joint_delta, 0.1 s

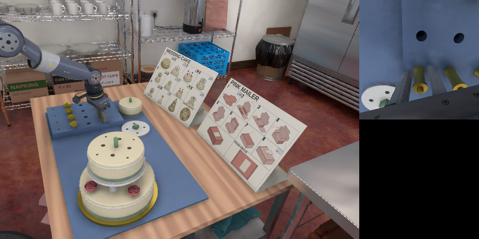R joints -20 54 64 1 50 -1, 637 224 827, 17 6 -98, -36 93 0, 33. Torso joints 450. Base. Camera 410 -829 1502, 44 72 -53, 88 -47 9

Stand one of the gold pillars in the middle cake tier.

R500500499499501501467 B500500500
